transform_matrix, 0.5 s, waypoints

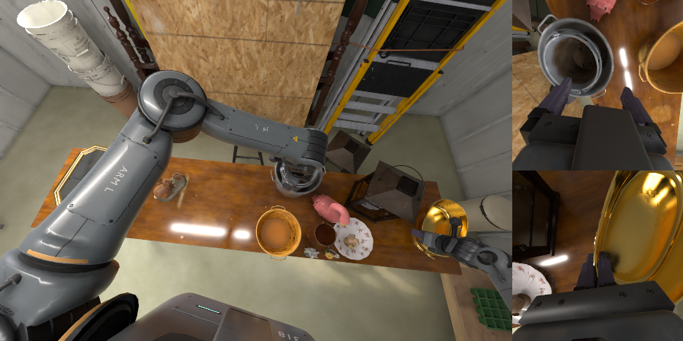R 421 -647 858, 34 -3 -94, 5 -100 5, 9. L 468 -67 1019, 13 -5 -99, -93 35 -14, 94. Base. Camera 214 15 1665, 35 10 -93, 26 -96 0
right matrix: 0.938 0.049 0.344 0.421 0.064 -0.997 -0.033 -0.647 0.342 0.053 -0.938 0.858; gripper: 0.009
left matrix: -0.353 -0.927 0.128 0.468 -0.936 0.350 -0.050 -0.067 0.002 -0.138 -0.990 1.019; gripper: 0.094
base: 0.000 0.000 0.000

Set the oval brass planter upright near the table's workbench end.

right matrix: 0.879 0.332 0.343 0.435 0.330 -0.942 0.066 -0.654 0.345 0.056 -0.937 0.840; gripper: 0.000
left matrix: -0.353 -0.927 0.128 0.468 -0.936 0.350 -0.051 -0.067 0.002 -0.138 -0.990 1.019
